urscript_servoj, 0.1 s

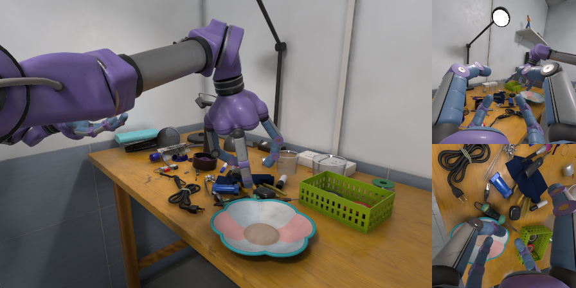R joints 45 8 56 35 -103 87, 790 -368 116, 27 -7 -96, 47 -86 20, 38, tips 0 -7 165, 123 0 173, 0 50 179, -53 -1 188. L joints 27 1 54 134 -78 56, 751 40 229, 46 -85 27, -65 -11 75, 83, tips 0 52 178, 51 0 179, 0 -51 179, -51 0 179. Camera 242 -645 351, 80 52 -29, 54 -84 -2
servoj([0.7798, 0.1466, 0.9817, 0.6185, -1.7950, 1.5195]) # right
rq_move(205) # right
set_thumb([0.000, -0.007, 0.165]) # right
set_index([0.123, 0.000, 0.173]) # right
set_middle([0.000, 0.050, 0.179]) # right
set_ring([-0.053, -0.001, 0.188]) # right
servoj([0.4759, 0.0128, 0.9424, 2.3429, -1.3614, 0.9786]) # left
rq_move(146) # left
set_thumb([0.000, 0.052, 0.178]) # left
set_index([0.051, 0.000, 0.179]) # left
set_middle([0.000, -0.051, 0.179]) # left
set_ring([-0.051, 0.000, 0.179]) # left

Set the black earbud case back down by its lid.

servoj([0.7132, 0.1535, 1.1800, 0.7240, -1.9869, 1.6278]) # right
rq_move(109) # right
set_thumb([0.000, -0.063, 0.179]) # right
set_index([0.143, 0.001, 0.159]) # right
set_middle([0.001, 0.070, 0.179]) # right
set_ring([-0.140, 0.000, 0.162]) # right
servoj([0.4752, 0.0128, 0.9438, 2.3419, -1.3600, 0.9787]) # left
set_thumb([0.000, 0.051, 0.178]) # left
